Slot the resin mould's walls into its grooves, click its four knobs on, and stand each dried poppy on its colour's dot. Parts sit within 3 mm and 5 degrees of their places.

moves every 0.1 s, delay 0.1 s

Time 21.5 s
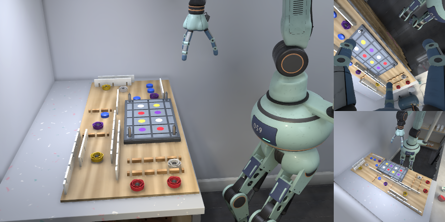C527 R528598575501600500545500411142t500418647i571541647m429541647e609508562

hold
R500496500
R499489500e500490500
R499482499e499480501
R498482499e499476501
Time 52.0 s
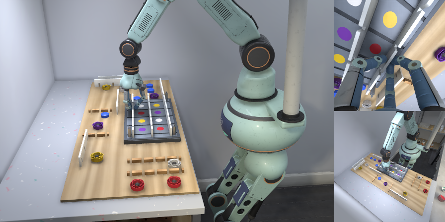C527 R464656570498600496400498491018t500480646i513509646m487509646e520525565

Rt500501500
hold
Ri501500500m499500500
Rm499500500
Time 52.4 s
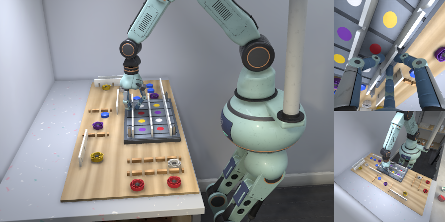C527 R464656570498600496400498491022t500481646i516510646m484510646e520525565

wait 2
R500499500
R499497500t500499500i501500500m499500500
R499488500
R497479502
R488480514500500499500
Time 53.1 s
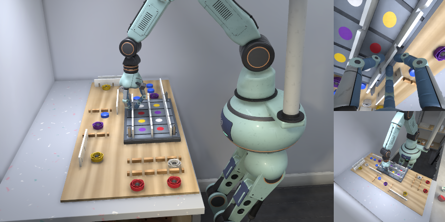C527 R463650570498600496400498491023t500480646i517510647m483510646e522523565

R477487527
R470494533500500499500
R470499534499500499500
R473504532499500499500
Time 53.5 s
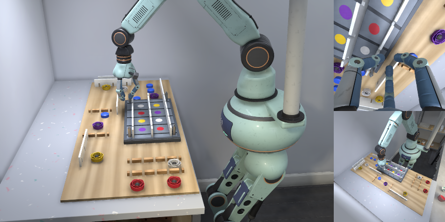C527 R454647581500600496400500491023t500480646i517510647m483510646e517528571

R476507529500500499500
R484511517
R493514507
R498510501
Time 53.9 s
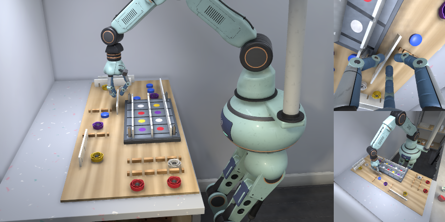C527 R445651591502600495400501491023t500480646i517510647m483510646e511536576

hold
hold
hold
R500507500500499500500
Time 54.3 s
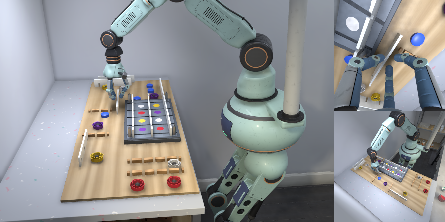C527 R445653591501600495400501491023t500480646i517510647m483510646e511536576

R500513500t500504500i496498500m504498500
R500515500
R501513500499500500500t500504500i496498500m504498500
R500508500t500504500i496497500m504498500
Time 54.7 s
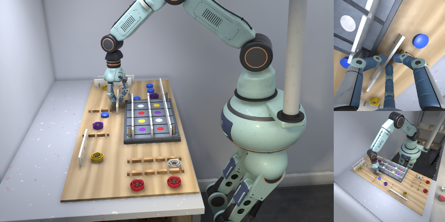C527 R445659591501600495400501490015t500484646i513508647m487508646e509539577

Rt500504500i496497500m504498500
R500500500t500504500i496497500m504498500
Rt500499500i495497500m504497500
Ri495497500m500499500
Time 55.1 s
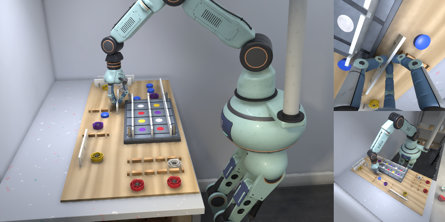C527 R445659591501600495400501490009t500486647i510506647m490506647e508540577

Ri494497499
R500498500t500511495i489494493m511493493
R500496500t500528483i472483474m531482474
R500493500t500539470i462476453m541476453
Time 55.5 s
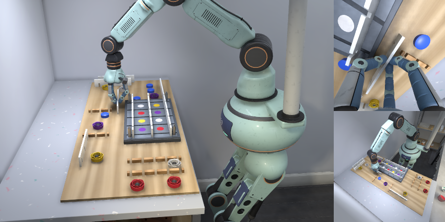C527 R445658591501600495400501490001t500488646i504504645m494504645e509539577

R500492500t500540465i461475446m541476445
Rt500538467i460475445m541476446
R500498500m540475447
Rt500537468
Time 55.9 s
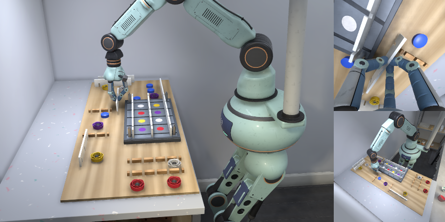C527 R445656592501600495400501490000t500490645i504504645m495504644e510538577

hold
R501498500
R502486498500499500500
R504473496500496500500
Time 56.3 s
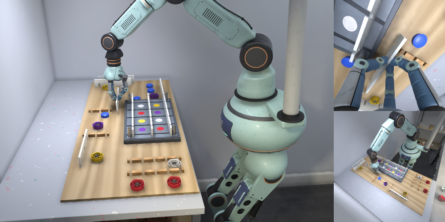C527 R445653591501600494401501490000t500489645i504504645m495504644e511537576

R510469490501490501500
R516474485501485501500
R519483482500483500500
R519492482500482500500
